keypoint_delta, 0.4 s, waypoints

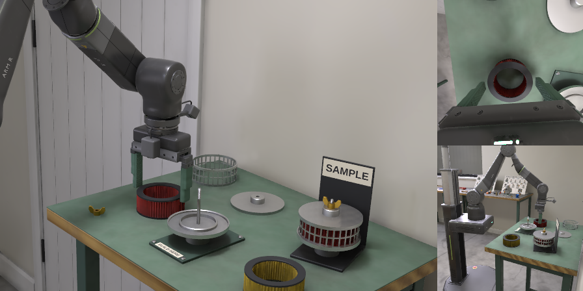R -94 530 1304, 0 100 0, 83 0 -56, 110. Base. Camera 577, 1 32 95, 100 -4 0

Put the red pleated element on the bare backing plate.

R500515500 B500500500
